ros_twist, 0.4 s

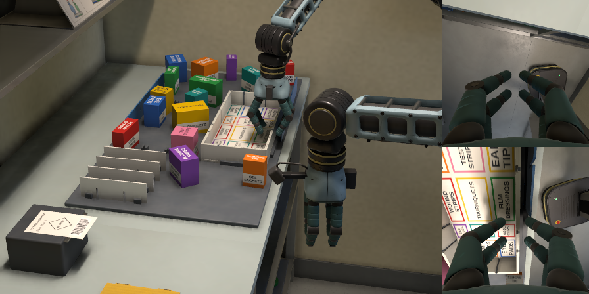R 474 -247 63, 0 0 -100, -96 29 0, 30, tips 19 -23 131, 19 23 131, -19 23 131, -19 -23 131. L 478 340 136, 0 0 -100, -12 -99 0, 11, tips 19 14 131, 19 -14 131, -19 -14 131, -19 14 131. Base. Camera 735 1348 810, -8 -89 -45, -100 8 0

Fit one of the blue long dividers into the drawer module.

right_twist: {linear: {x: -0.001, y: -0.002, z: 0.158}, angular: {x: 0.00, y: 0.00, z: 0.00}}
right_gripper: {position: 0.030}
right_thumb: {thumb_x: 0.000, thumb_y: 0.000, thumb_z: 0.000}
right_index: {index_x: 0.000, index_y: 0.000, index_z: 0.000}
right_middle: {middle_x: 0.000, middle_y: 0.000, middle_z: 0.000}
right_ring: {ring_x: 0.000, ring_y: 0.000, ring_z: 0.000}
left_twist: {linear: {x: 0.000, y: 0.000, z: 0.000}, angular: {x: 0.00, y: 0.00, z: 0.00}}
left_gripper: {position: 0.012}
left_thumb: {thumb_x: 0.000, thumb_y: 0.000, thumb_z: 0.000}
left_index: {index_x: 0.000, index_y: 0.000, index_z: 0.000}
left_middle: {middle_x: 0.000, middle_y: 0.000, middle_z: 0.000}
left_ring: {ring_x: 0.000, ring_y: 0.000, ring_z: 0.000}
cmd_vel: {linear: {x: 0.000, y: 0.000}, angular: {z: 0.000}}
